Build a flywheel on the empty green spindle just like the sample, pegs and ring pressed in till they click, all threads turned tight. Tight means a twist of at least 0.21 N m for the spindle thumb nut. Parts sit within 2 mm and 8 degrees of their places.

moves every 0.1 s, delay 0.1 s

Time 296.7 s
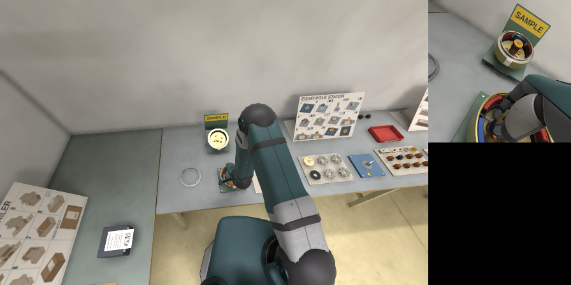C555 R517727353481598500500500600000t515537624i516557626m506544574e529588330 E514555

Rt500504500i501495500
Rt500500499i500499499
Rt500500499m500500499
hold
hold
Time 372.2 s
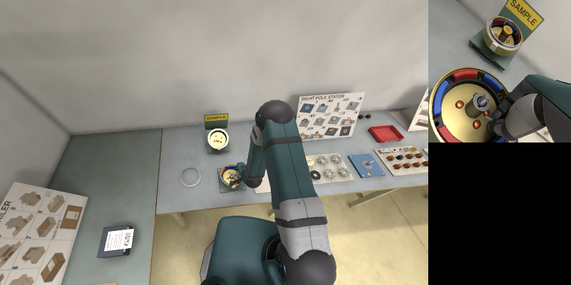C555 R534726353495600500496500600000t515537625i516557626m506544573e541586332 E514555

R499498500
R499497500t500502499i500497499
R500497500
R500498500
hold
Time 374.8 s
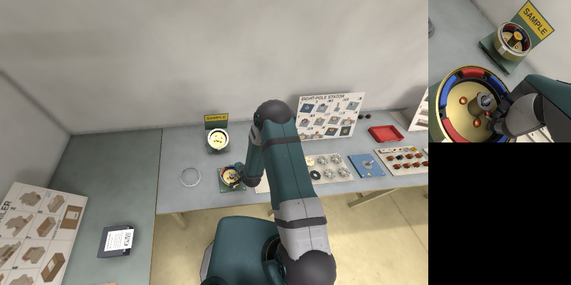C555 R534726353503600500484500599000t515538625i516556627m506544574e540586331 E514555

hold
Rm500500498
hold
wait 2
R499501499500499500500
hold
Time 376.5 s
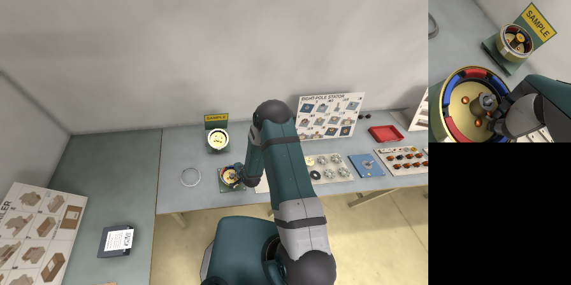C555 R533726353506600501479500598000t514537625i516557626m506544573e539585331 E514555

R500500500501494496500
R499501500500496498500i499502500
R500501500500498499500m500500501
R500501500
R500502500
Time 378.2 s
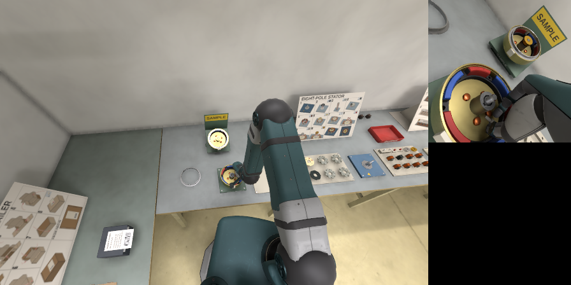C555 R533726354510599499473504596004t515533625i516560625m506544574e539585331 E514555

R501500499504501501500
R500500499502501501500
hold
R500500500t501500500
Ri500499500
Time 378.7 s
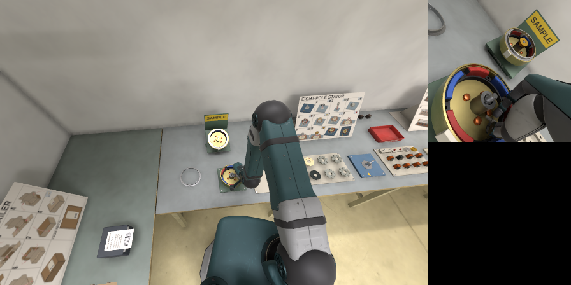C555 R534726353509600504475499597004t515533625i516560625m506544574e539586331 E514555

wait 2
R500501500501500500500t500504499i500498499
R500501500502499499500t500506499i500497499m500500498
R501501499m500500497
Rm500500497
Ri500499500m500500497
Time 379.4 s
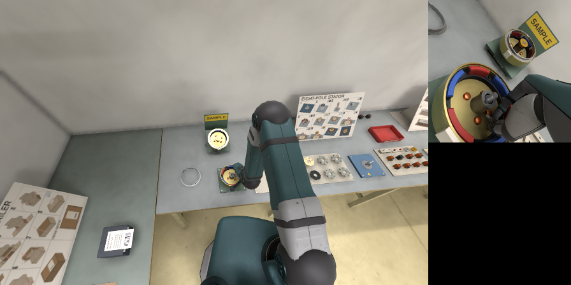C555 R534727353510599505474497596000t515538624i516557624m506544571e539587332 E514555

hold
Ri500498500m500500498
Ri500499500
hold
Rm500500501
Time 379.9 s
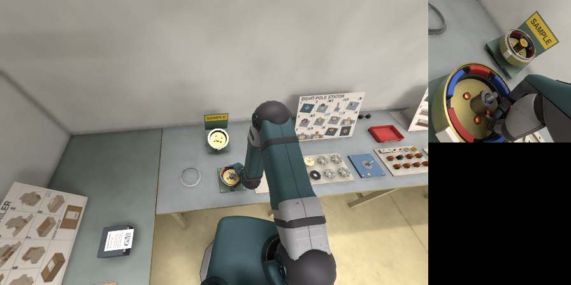C555 R534727353510599506474497596000t515538624i516557625m507544569e539587332 E514555

hold
Ri500501500m500500502
Rt501500500
hold
Rm500500501
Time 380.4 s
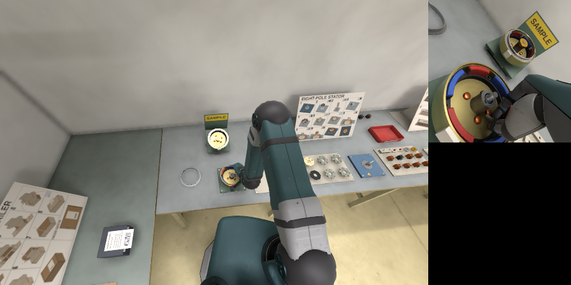C555 R534727353510599506474497596000t515538624i516558625m507544571e539587332 E514555

Rt500499500
hold
R500499500
R500498500
R500497500
R500497500m500500501
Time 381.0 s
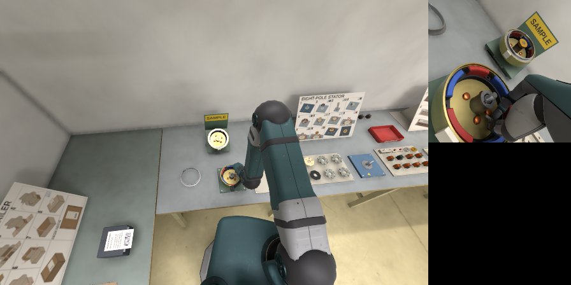C555 R534726353510599506474497596000t515538624i516558625m507544571e539586331 E514555

R500498500t500503501i500498501m500500503
R500499500i500497501
Rt500504500i500496500
Rt500504500i501494500
Rt500502499i500498499
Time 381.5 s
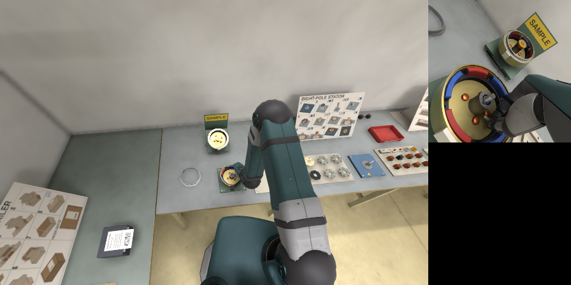C555 R534725353510599506474497596000t515541625i516554626m507544574e539585331 E514555

Rt500502499i500498499m500500499
Rt500503499
Ri500498500m500500498
Rt500502500
hold
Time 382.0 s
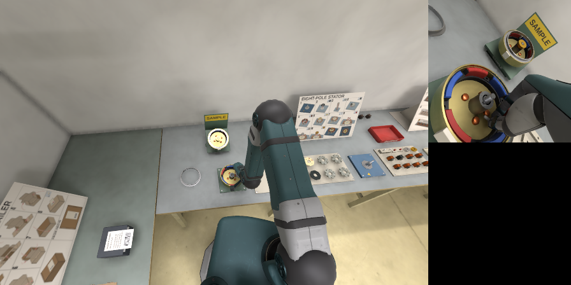C555 R534725353510599506474497596000t515542624i516554626m507544572e539585331 E514555

hold
R501500501499502501500t500500499i500500499
R502500502497504502500t500496500i499503500m500500501
R502500502498504502500t500492500i499507500m500500502
Rt500492500
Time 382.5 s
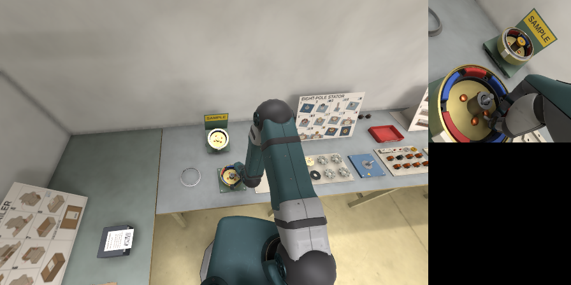C555 R534725354508600503477499597000t515538624i516556626m507544573e539585331 E514555

R500501500
R500502500
R500503500
R500503500
hold
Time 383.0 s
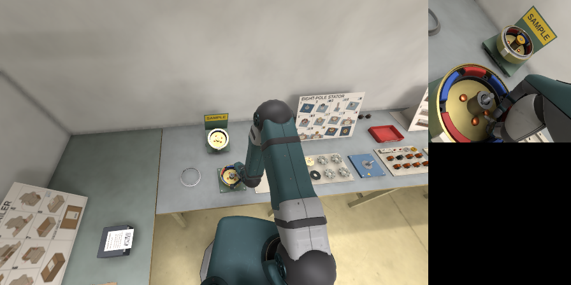C555 R534726354508600503478499598004t515533624i515560626m507544574e539586331 E514555

hold
hold
R500500499500501501500t500503500i500496500
Rt500505500i501494500
R501500499499501501500i501493500
Rt500504500i501493499
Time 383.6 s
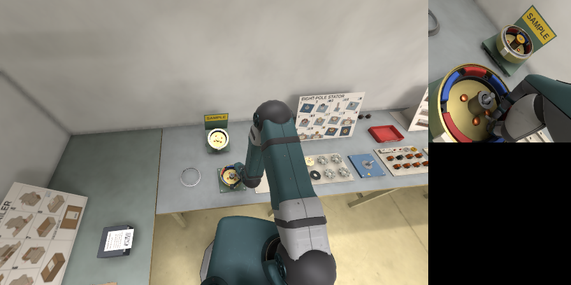C555 R534726353507600502479499598000t515537624i516556626m507544574e540586331 E514555

R500500500500500500500t500501500i500497499
Rm500499499
R500501500
hold
R501500500499502502500m500500499
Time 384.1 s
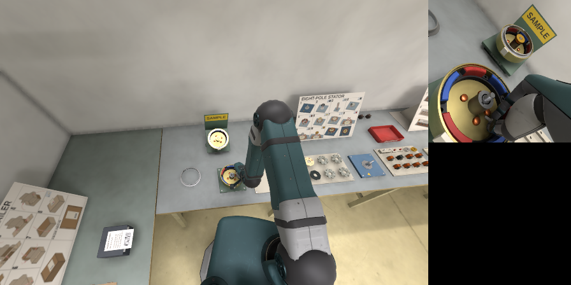C555 R534726353507600502479499598000t515536625i516555626m507543573e540586331 E514555

R501500499499505503500
R500500499499506504500
R500501498499506504500
R501501498499507505500
R501500498499507505500
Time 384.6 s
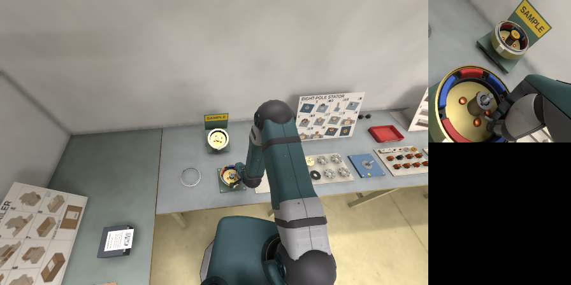C555 R534726353500600500490500599000t515536625i516555626m507543573e540586332 E514555

R501500498500506504500
R500500499500505504500
R500501499500504503500
hold
hold
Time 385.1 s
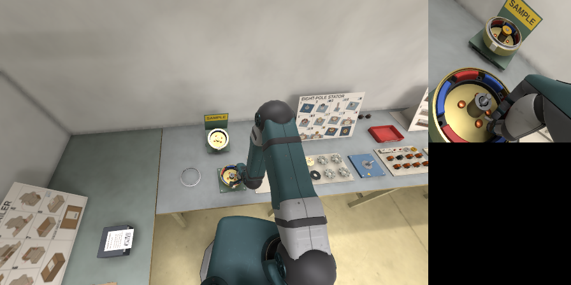C555 R534727352494600500498500600000t515536625i516555626m507543573e541586332 E514555

R500500500
hold
hold
R500500500500504502500
R501501499500507505500
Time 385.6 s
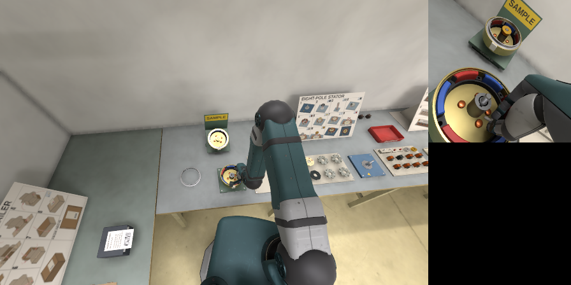C555 R534726352493600500500500600000t515536625i516555626m507543573e541586332 E514555

R501501499500510507500
R501501499500511508500
R500501499501510507500
R500501499501507505500
R500501499500504503500
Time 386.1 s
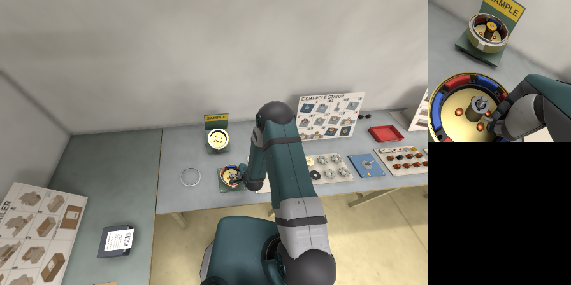C555 R534726352481598503516500599000t515536625i516555626m507543573e542588332 E514555

hold
R501501500500501501500
hold
R500501500500500500500
hold
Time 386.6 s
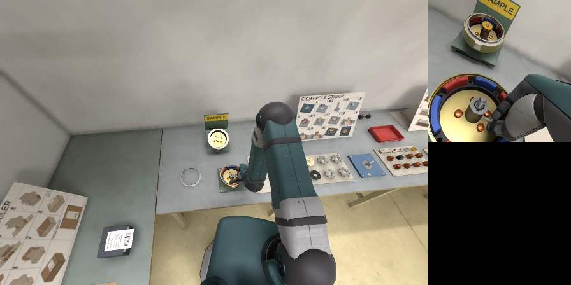C555 R534726352480598504518500598000t515536625i516555626m507543572e542588333 E514555

Ri500499500
Rt500501500
R499500500t500499500i500501500
Rt500496500i500503500
Rt500495500i499505500
R500500500
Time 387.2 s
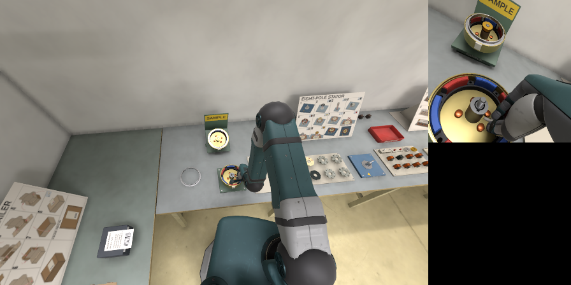C555 R534726352480598504518500598001t515534625i516556626m507543572e542588332 E514555

Rt500498500
hold
hold
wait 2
R499500500500496497500
R499500500499492494500
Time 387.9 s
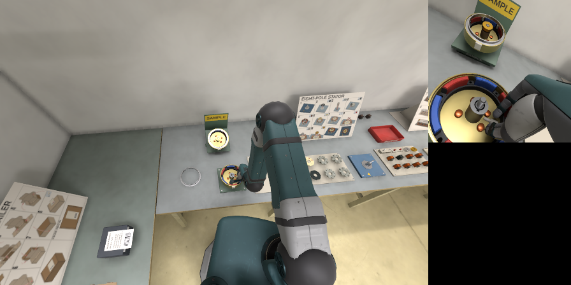C555 R534726352481598503516500599005t515532625i515560626m507543572e542588332 E514555

R498500500499491493500i500502500
R498500500499492494500t500501500m500500501
R499501500i500501500
R500501500500498499500
hold
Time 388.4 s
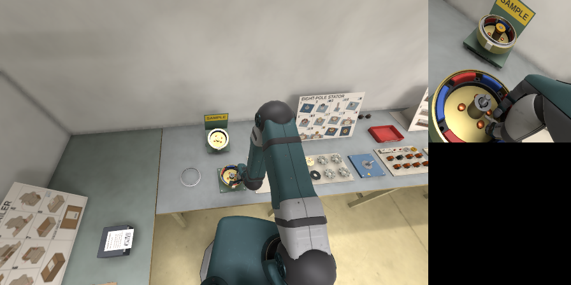C555 R534727352489599501505500600005t515532625i516561626m507543573e541587332 E514555

hold
Ri500500499
Rt501506500i501493500m500500501
Rt500506500i500494500
Rt500506500i500494500
Rt500506500i501494499
Rt500502499i500496499m500500499
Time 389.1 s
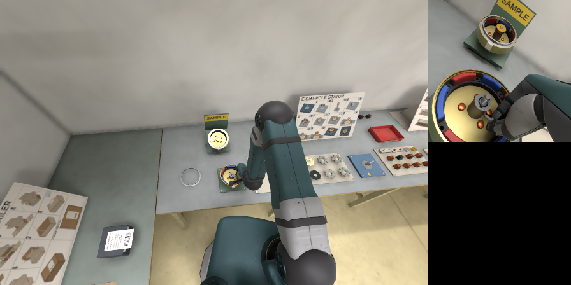C555 R534727352489599501505500600000t515537625i516556626m507543574e541587332 E514555

R500501500
hold
Ri500498499m500500499
hold
hold
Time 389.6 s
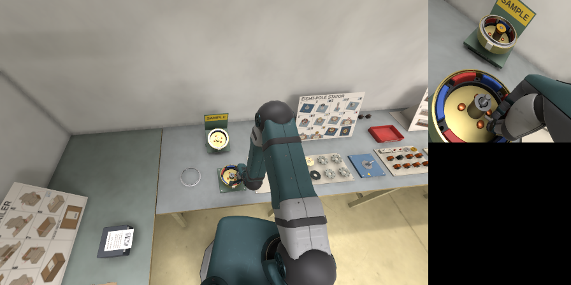C555 R534727352489599501505500600000t515537625i516555626m507543573e541587332 E514555

hold
R500499500
R500498500
R500497500
R500496500
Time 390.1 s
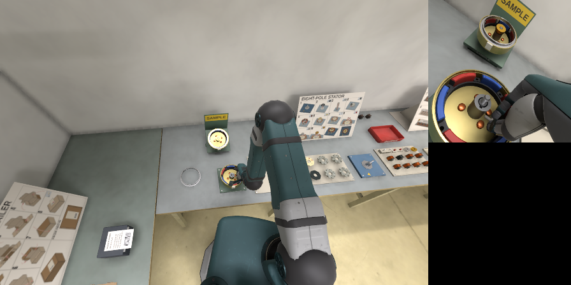C555 R534726352489599500505500600000t515537625i516555626m507543573e541586332 E514555

hold
hold
hold
R501494500
R501488500
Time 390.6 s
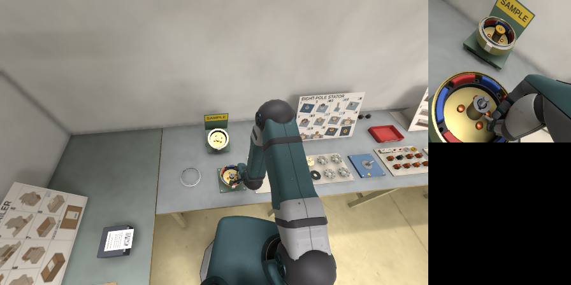C555 R534724352489599500505500600000t515537625i516555626m507543573e541585331 E514555

R501482499
R503479500500501500500
R512479504500505501500
R523483508500509502500
R533494512500512502500
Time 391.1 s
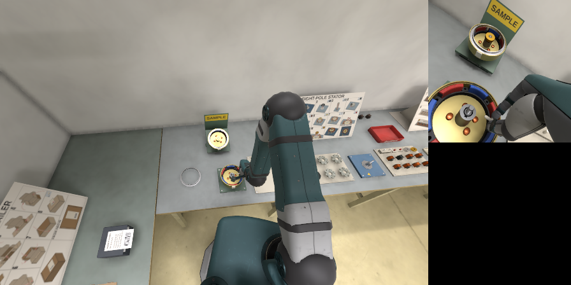C555 R539715353488599501511500599000t515537625i516555626m507543573e545575327 E514555

R540505514500514502500
R542511514501515502500
R543513514501515502500
R542515514501514502500
R539518512501512502500
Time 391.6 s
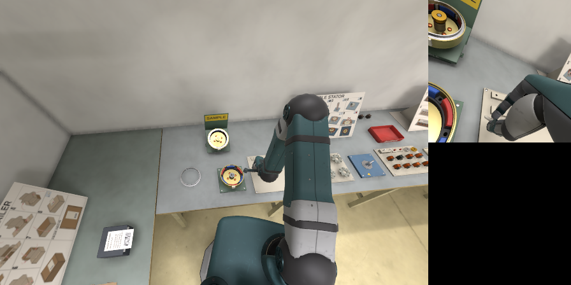C555 R559720361484598506536500593000t515537625i516555626m507543573e560580329 E514555

R529521508501509501500
R518522505501505501500
R509520502
R504516500
R501509499500500500500
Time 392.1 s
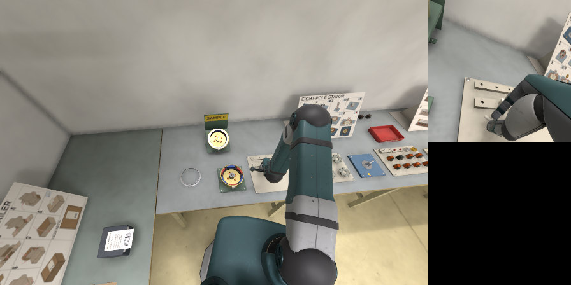C555 R567730363483598508545500590000t515537625i516555626m507543573e566591332 E514555

R501504500
hold
hold
hold
R500504499501502501500
R500507499502504503500
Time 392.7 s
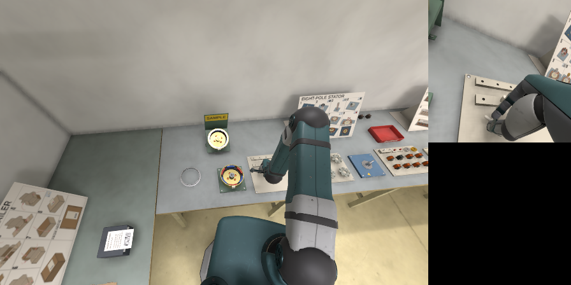C555 R567731364483598509545500589000t515537625i516555626m507543573e567593332 E514555

R501507499503508505500
R502504499505511508500
R502502498507513509500
R501502497508514510500
R501502497508514510500
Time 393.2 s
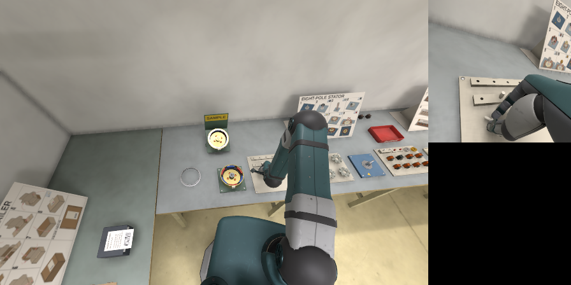C555 R567734363474594521560499580000t515537624i516556626m507543573e568598333 E514555

R501502497509514510500
R502503497510513510500
R502503497511512510500t501501500
R501503497512512510500
R501503497512511510500
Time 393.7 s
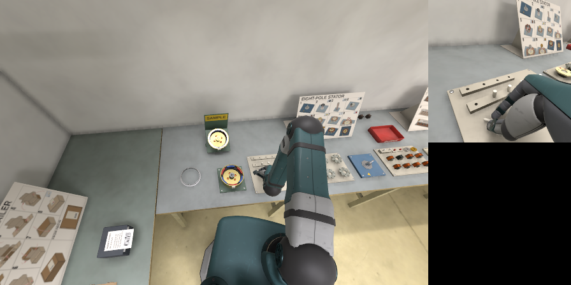C555 R568734363464583544577500564000t515538624i516555626m507543573e570606334 E514555

R501504497513510509500
R501504497514509509500
R500503498512507507500
R500502499509505505500
R500502499505503503500
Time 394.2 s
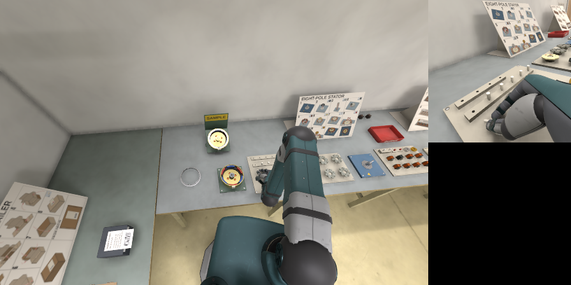C555 R568734362461565566586500551000t516537625i516555626m507543573e570618334 E514555

hold
R500501500501500500500
hold
R500501500500500500500
hold
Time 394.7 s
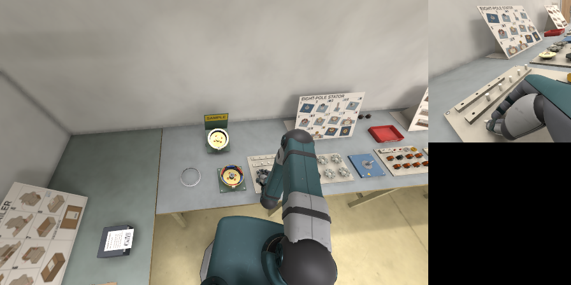C555 R568734362461561569587500549000t516537625i516555626m507543573e570620334 E514555

R500500500
R500499500
R500497500
R500495500t499501499
R500495500i500498499
Ri500499500
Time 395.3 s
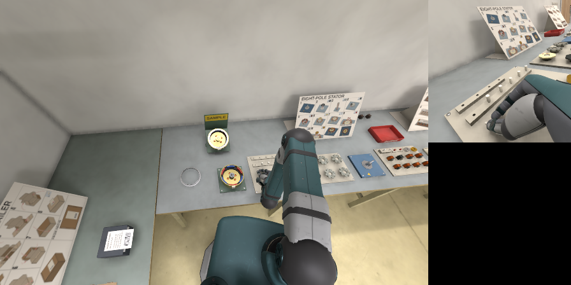C555 R568733362461562569587500549000t515538624i516553625m507543573e570618334 E514555

R500499500
hold
Rt500503501i500497500m499500502
R500499500t500494501i500504501
R501493499497498497500t500492501i499510500m500500501
R503486498494497494500t500492500i499510499
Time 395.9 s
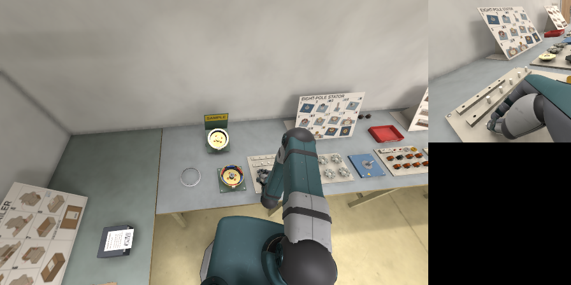C555 R568731362462563567587499550000t515535625i516555627m506543574e570616334 E514555

R504480498492495492500
R504478497491494492500
R503481498492495493500
R502486498494496495500
R501492499496497497500
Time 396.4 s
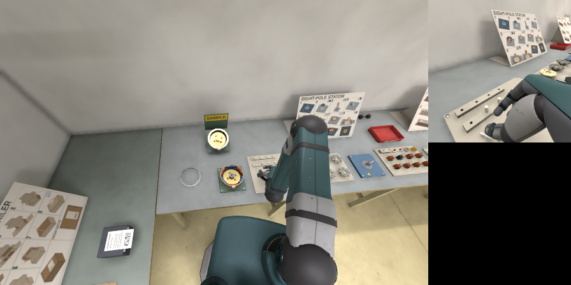C555 R570722360465576555582496557008t515531624i515563625m506543574e571600333 E514555

R501496500
hold
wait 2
Rt500498500i500502501
Rt500490502i499513503
Rt500475502i499528502
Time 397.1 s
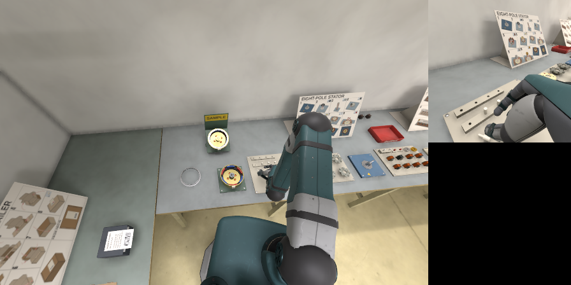C555 R570721360466578553581496558012t515528625i515567627m506543574e571598332 E514555

Rt500465500i500536498
Rt500467497i501529496
hold
hold
hold
